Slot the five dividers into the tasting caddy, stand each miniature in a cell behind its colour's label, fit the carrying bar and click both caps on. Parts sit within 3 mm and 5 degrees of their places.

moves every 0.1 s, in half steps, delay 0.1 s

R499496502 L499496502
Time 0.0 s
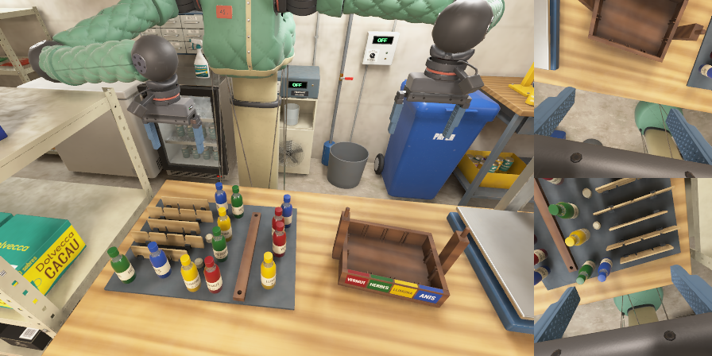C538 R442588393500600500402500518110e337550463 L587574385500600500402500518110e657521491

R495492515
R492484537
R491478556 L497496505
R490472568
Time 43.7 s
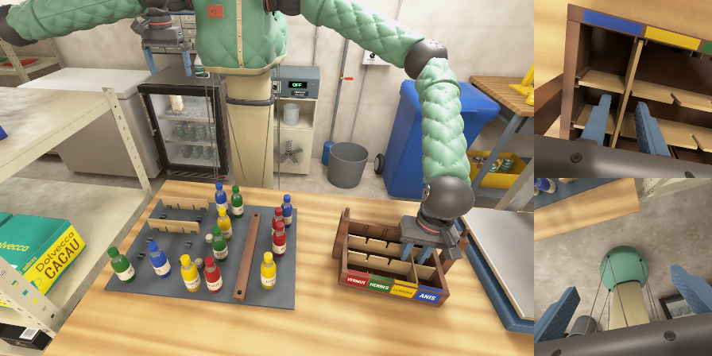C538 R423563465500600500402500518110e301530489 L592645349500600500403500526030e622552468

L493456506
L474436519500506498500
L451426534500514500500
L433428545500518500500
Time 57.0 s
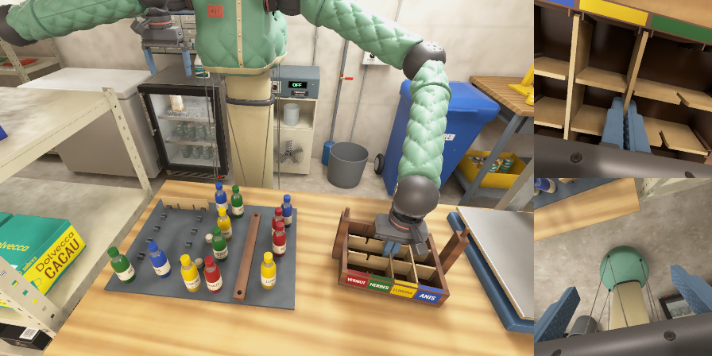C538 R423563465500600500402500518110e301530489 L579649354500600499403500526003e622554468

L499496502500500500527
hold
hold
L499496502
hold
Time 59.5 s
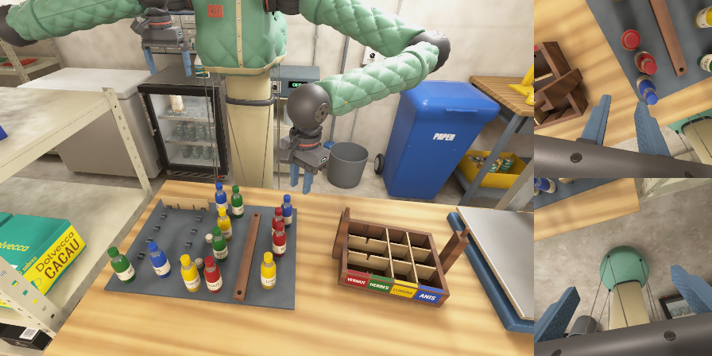C538 R423563465500600500402500518110e302530489 L514608378500600499437501577030e614546457

L394514540500528500500
L395516542502528500500
L395516542500528500500
L393516542500530500500
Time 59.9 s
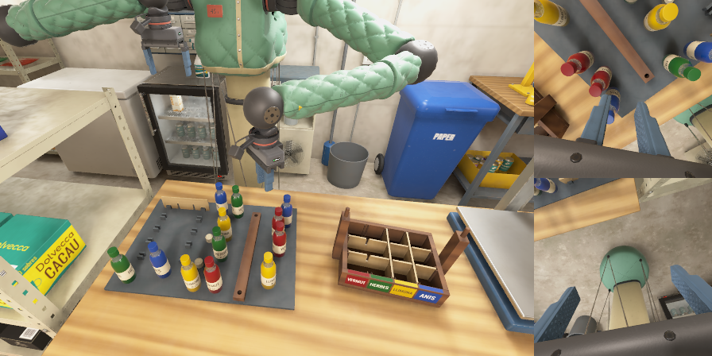C538 R423563465500600500402500518110e302530489 L492612386500600500454501589030e602551448

L391516542500530500500e421522455
L393516542500530500500
L395516542500528500500
L395518542500528502500
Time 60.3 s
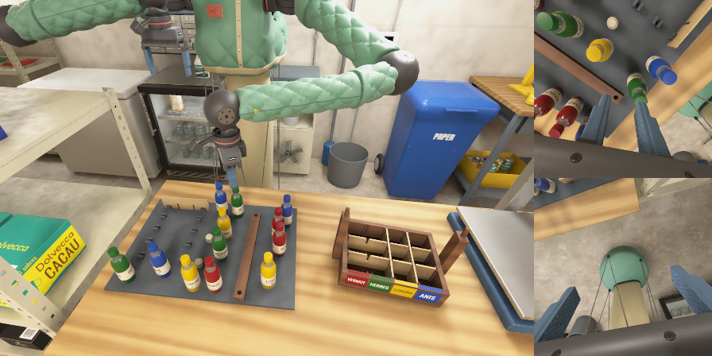C538 R422563465500600500402500518110e302530489 L471616393500600500473500596030e590554442

L397522541500530502500
L399530541500528500500
L404538537500526500500e408526475
L408548536500526500500e410526478
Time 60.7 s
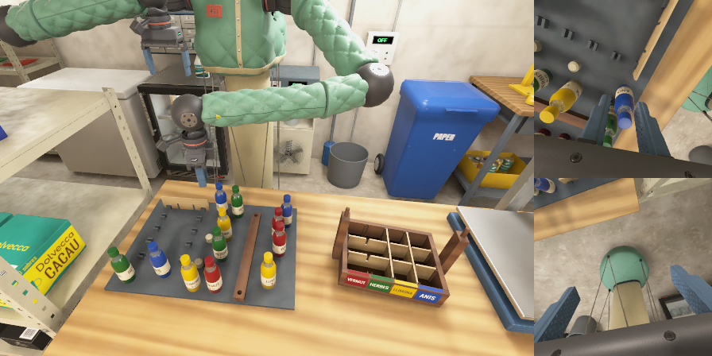C538 R422563465500600500402500518110e302530489 L449622401500600500494500600030e573560436

L417554532498524500500
L436546526500518500500
L459530518500512502500
L480516511
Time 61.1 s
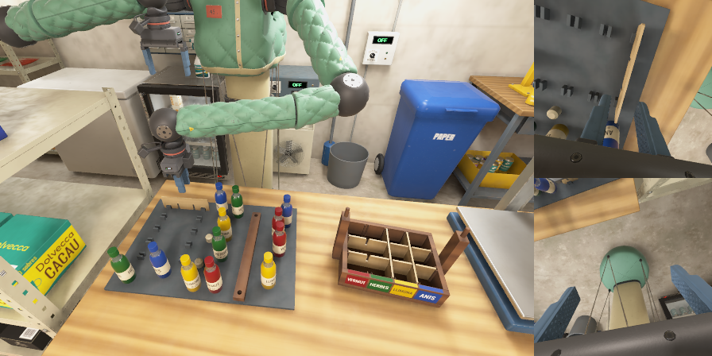C538 R422563465500600500402500518110e302530489 L431634407500600500511500599030e555567432

L495504505498502500500
hold
hold
L502498501
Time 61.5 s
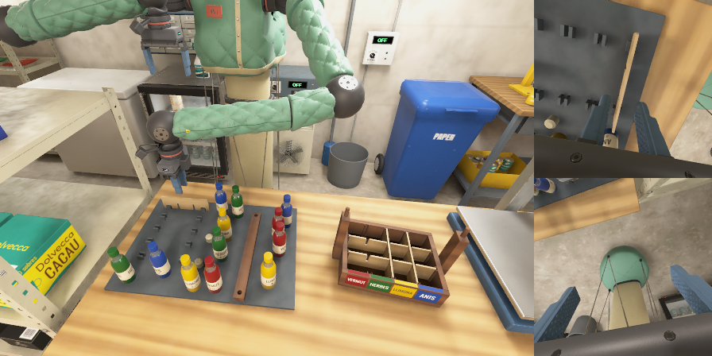C538 R422563465500600500402500518110e302530488 L430635408500600500512500599030e554567432

hold
hold
L505498503
L507498502
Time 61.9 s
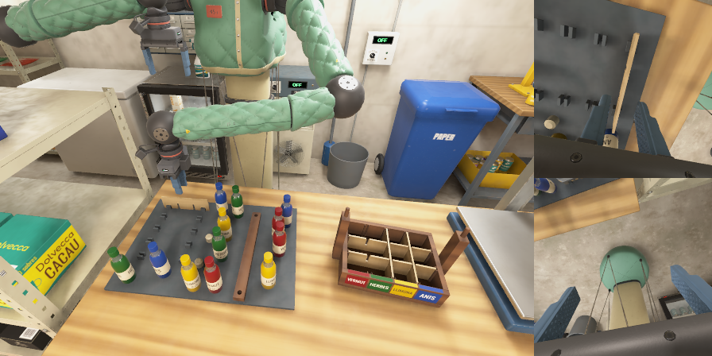C538 R422563465500600500402500518110e302530489 L430635408500600500512500599030e554567432

hold
L504498501
hold
hold
L500508502
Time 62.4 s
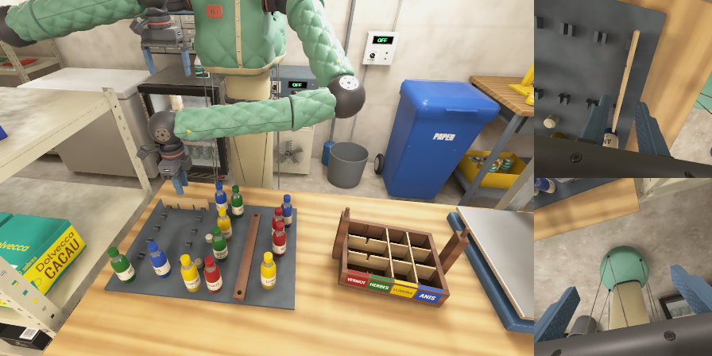C538 R422563465500600500402500518110e302530489 L431635408500600500512500599030e554567432

L499524502
L499546502
L499566502
L500560502
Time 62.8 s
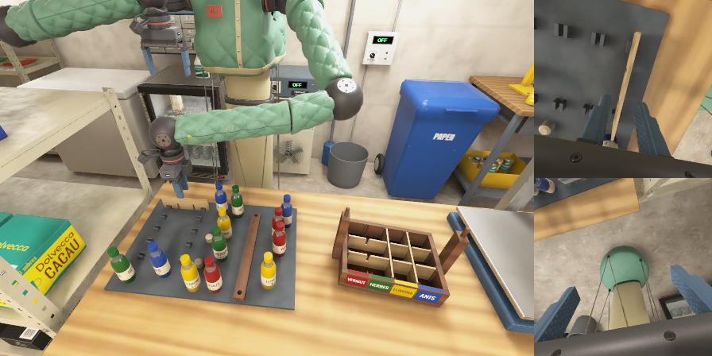C538 R422563465500600500402500518110e302530489 L430641408500600500512500599030e553570434

L500542502
L502518500
hold
L503498503
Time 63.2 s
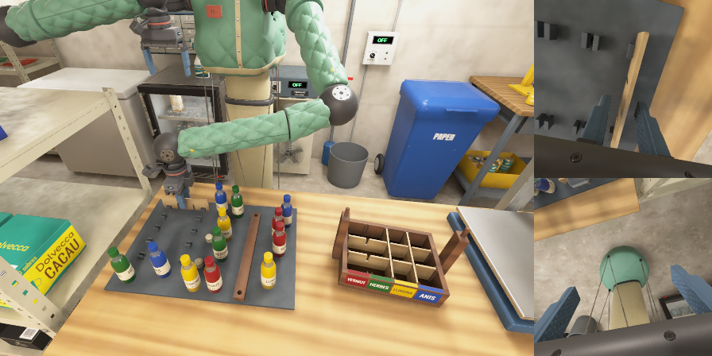C538 R422563465500600500402500518110e302530489 L430651408500600500512500599030e552575435

hold
L502498501500500500470
hold
L502496501
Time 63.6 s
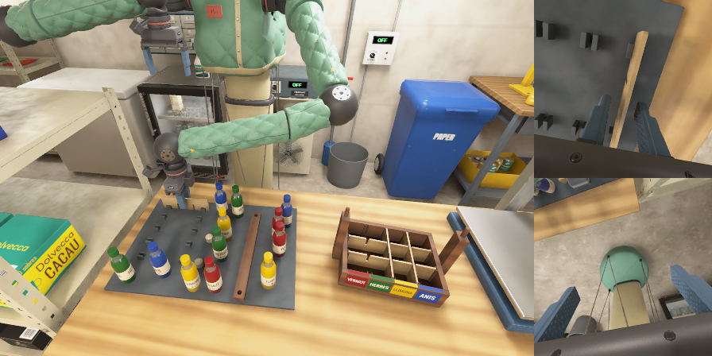C538 R422563465500600500402500518110e302530489 L430651408500600500512500599018e552575436

hold
hold
L502484501e493492496
L502466501e496484491
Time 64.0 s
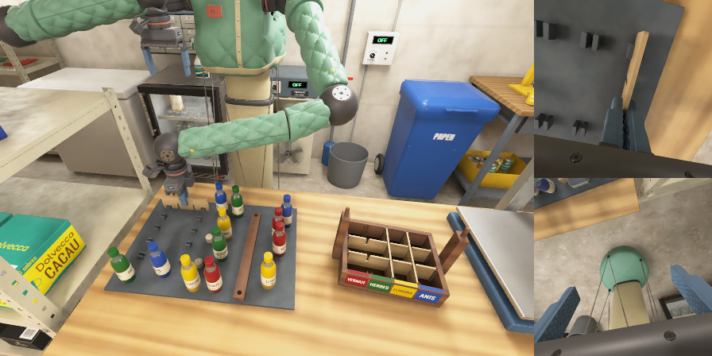C538 R422563465500600500402500518110e302530489 L430651408500600500512500599003e552574435

L502436501e499476488
L502408501e502466483
L506392501500498500500e504456481
L510390500502496500500e506456482
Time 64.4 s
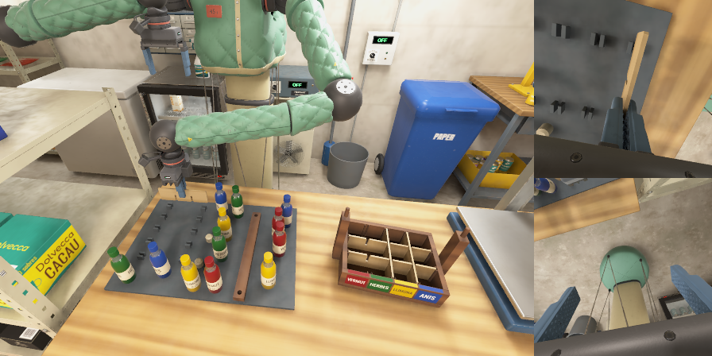C538 R422563465500600500402500518110e302530489 L430635408500600499511501599003e554566432

L523402494502494500500e518460488
L540418488500488500500e529466493
L566438476500480500500e550474504
L589462468500474500500e567482515
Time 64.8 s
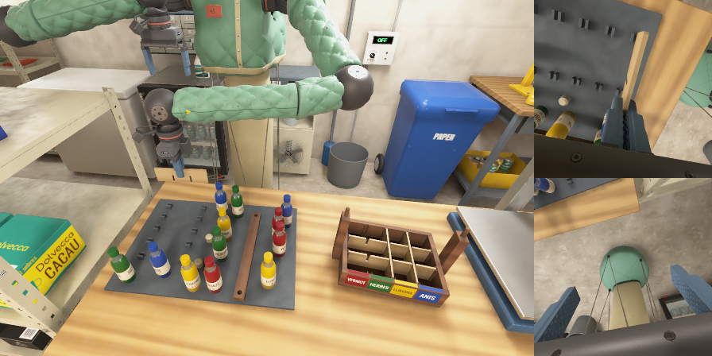C538 R422563465500600500402500518110e302530489 L437616405500600499504501600003e563558431

L603478465500472500500e575488523
L605484465500470500500e574490526
L603484465500470500500e570488526
L604484463500468500500e569488529
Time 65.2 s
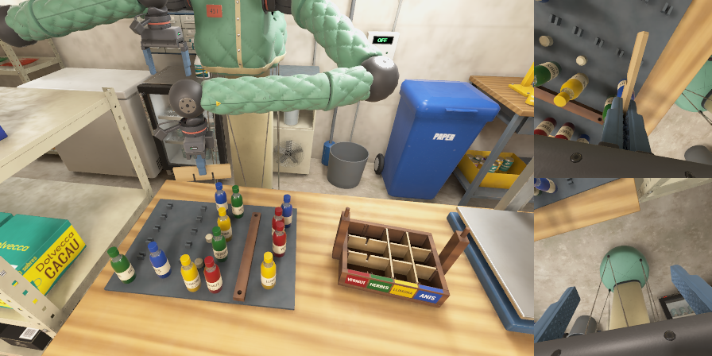C538 R422563465500600500402500518110e302529489 L455612399500600500485500599003e576555435

L602482463500470500500e565488530
L602482463500470500500e560486529
L599482466500470500500e556482528
L600482464500470500500
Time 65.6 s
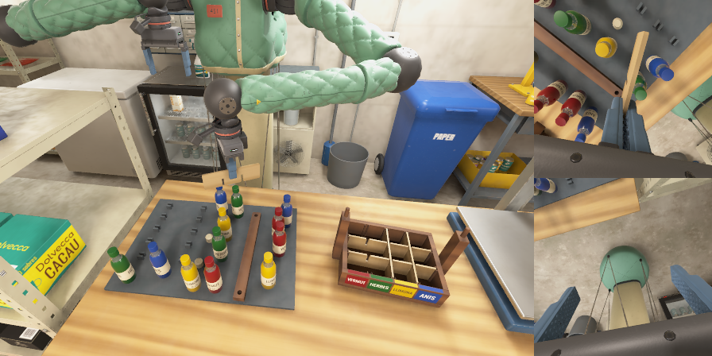C538 R422563465500600500402500518110e302530489 L478609390500600500463500593003e593552443

L600482464500470498500
L602484463500468498500
L602482463500468500500
L600482464500470500500
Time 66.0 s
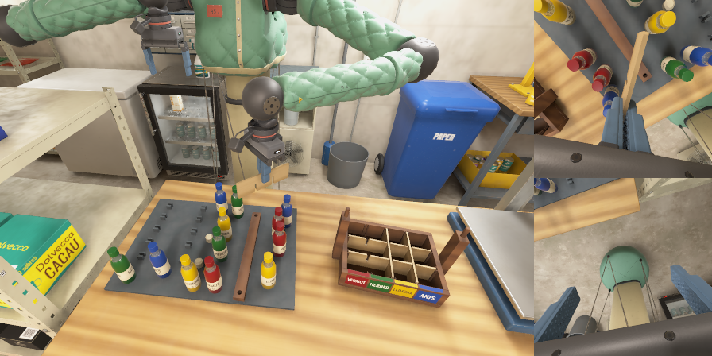C538 R423563465500600500402500518110e302530489 L503605381500600500440500580003e610547453

L600482464500470500500e535482525
L599482466500470500500e530482522
L601482466500468498500e525484519
L600482464500470498500e523488519
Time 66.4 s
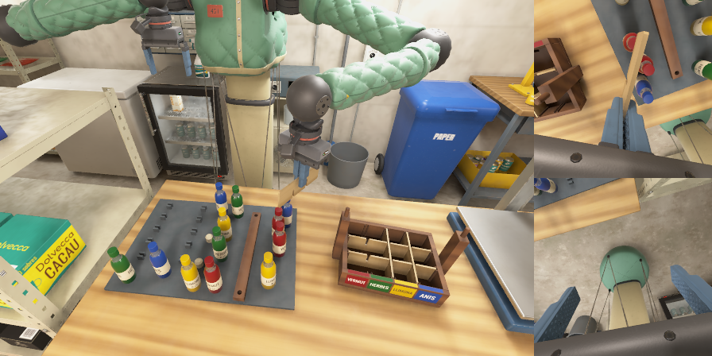C538 R423563465500600500402500518110e302530489 L525602373500600500423499564003e619542460

L598484464498470500500e518490516
L599488466498470500500e516492515
L597504467500470498500e511498512
L587528469500474498500e500508502
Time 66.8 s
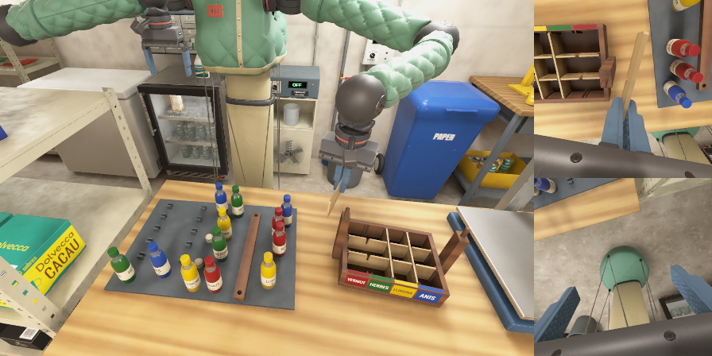C538 R423563465500600500402500518110e302529489 L545600365500600500412500547003e624539465

L572558475500478500500e493520498
L553582481500482500500
L538588487498488499500
L533588490498490499500
